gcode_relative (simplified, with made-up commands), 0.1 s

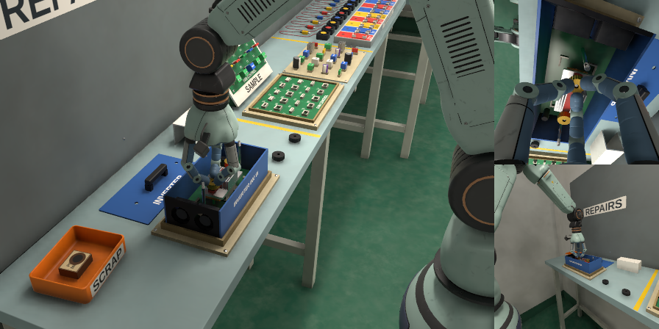R 407 7 80, 2 -1 -100, 97 -24 2, 11, tips 0 -12 143, 13 6 144, -13 7 144. Base. Camera 48 700 613, 33 -77 -54, -92 -39 0

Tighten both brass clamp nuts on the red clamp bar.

G91 G1 X0.0 Y0.0 Z0.0 A-0.1 B-0.1 C-5.6 S0.0
M100 (thumb) 0.0 1.1 -1.1
M100 (index) -1.4 -0.3 -1.1
M100 (middle) 1.6 -0.6 -1.1
